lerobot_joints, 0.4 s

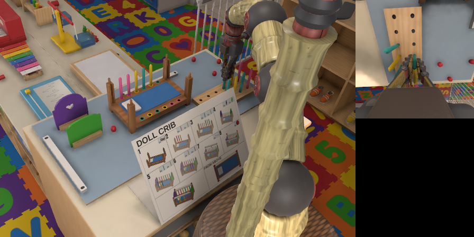R joints 33 54 15 52 0 58 -128, 694 -421 107, 0 0 -100, 100 10 0, 9. Torso joints 231. Base. Camera -199 460 1037, 58 -42 -70, -54 -84 5
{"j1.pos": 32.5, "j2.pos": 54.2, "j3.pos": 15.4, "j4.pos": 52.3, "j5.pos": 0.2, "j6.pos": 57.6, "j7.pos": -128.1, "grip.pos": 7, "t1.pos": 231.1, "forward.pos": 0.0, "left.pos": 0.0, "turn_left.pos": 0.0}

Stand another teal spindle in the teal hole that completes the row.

{"j1.pos": 32.6, "j2.pos": 53.0, "j3.pos": 15.1, "j4.pos": 52.8, "j5.pos": 0.2, "j6.pos": 58.5, "j7.pos": -128.2, "grip.pos": 0, "t1.pos": 231.1, "forward.pos": 0.0, "left.pos": 0.0, "turn_left.pos": 0.0}
